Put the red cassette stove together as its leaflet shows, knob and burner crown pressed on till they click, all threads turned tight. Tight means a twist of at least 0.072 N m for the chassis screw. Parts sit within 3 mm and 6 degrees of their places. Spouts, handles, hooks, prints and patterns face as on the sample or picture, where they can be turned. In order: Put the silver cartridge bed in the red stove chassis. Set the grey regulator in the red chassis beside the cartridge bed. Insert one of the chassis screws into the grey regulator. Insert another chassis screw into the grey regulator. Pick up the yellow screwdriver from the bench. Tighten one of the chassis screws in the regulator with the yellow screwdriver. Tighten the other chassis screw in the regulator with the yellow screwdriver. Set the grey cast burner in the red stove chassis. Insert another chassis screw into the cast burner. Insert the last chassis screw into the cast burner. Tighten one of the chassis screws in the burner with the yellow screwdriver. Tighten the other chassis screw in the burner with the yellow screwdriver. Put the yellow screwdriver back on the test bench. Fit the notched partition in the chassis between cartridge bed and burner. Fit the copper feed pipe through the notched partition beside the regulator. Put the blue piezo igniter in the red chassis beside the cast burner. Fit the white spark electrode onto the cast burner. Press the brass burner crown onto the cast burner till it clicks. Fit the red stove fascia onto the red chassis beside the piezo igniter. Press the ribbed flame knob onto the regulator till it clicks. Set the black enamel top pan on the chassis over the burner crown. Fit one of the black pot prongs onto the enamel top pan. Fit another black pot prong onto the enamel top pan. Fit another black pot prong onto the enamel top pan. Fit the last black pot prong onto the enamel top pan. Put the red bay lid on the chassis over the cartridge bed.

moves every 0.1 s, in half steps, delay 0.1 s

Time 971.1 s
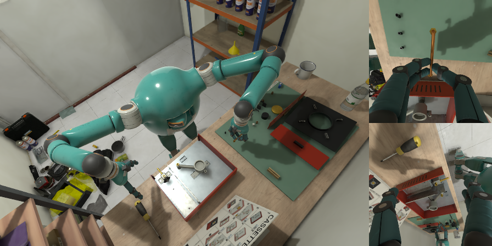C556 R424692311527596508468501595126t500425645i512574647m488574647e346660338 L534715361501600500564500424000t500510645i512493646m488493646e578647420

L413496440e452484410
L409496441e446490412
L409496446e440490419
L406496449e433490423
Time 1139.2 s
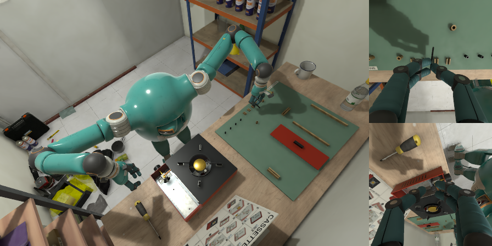C556 R424692311527596507469501595017t500482645i512517647m488516646e340657323 L573721422501600500418500442000t500508645i512494646m488492646e547659492

L491496480502502499500
L483494459502508499500
L474490439500512500500
L462488422500514500500
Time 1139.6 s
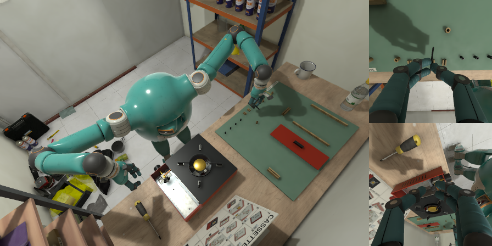C556 R424692311527596507469502595017t500482645i512517647m488516646e340657323 L570720415501600501416501445000t500508645i512494646m488492646e553658486

L453486414499514498500
L446484412499516498500
L442482412500518500500
L439484415502518499500
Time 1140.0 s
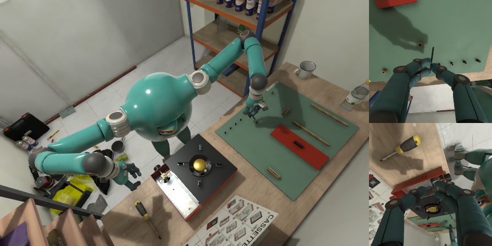C556 R424692311526596507469502595017t500482645i512517647m488516646e340657323 L561717399502600500411502454000t500508645i512494646m488492646e563659473

L434484420501518497500
L430484426499518498500
L425482432500518500500e521498390
L423482437500516500500e511492391
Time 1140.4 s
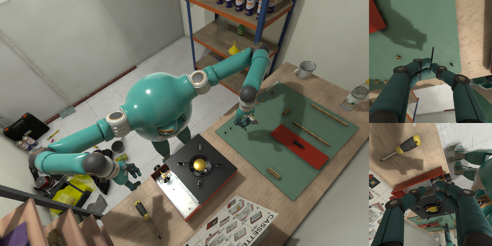C556 R424692311526596507469502595017t500482645i512517647m488516646e340657323 L544713379504600501405504468000t500508645i512494646m488492646e574661443

L418484441499516498500e501490388
L412484444499518498500e492490385
L410484449500518500500e481486389
L405484455500518500500
